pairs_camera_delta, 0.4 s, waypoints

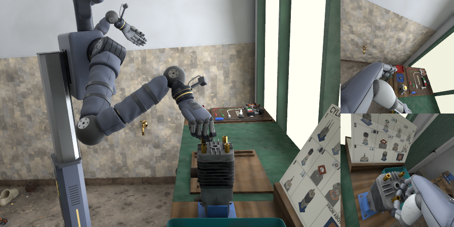R 100 88 933, 8 96 27, 58 18 -80, 2, tips 17 34 106, 19 58 108, 7 45 63, -10 42 56, -22 42 51. L -157 -453 1813, 86 52 -4, -1 -6 -100, 96, tips 15 12 123, 21 -106 124, 4 -106 125, -13 -107 122, -28 -104 102. Base. Camera 576, -7 -96 -26

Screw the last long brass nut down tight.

R: position x=+2 y=-1 z=+2 rotation rx=+1.5 ry=+25.6 rz=+7.5 grip=-2 thumb thumb_x=+1 thumb_y=+7 thumb_z=-4 index index_x=+1 index_y=-8 index_z=-5 middle middle_x=+0 middle_y=+0 middle_z=+0 ring ring_x=+0 ring_y=-1 ring_z=+1 little little_x=+0 little_y=+0 little_z=+0 | L: position x=+1 y=+0 z=+0 | base forward=+0 left=+0 turn_left=+0.0
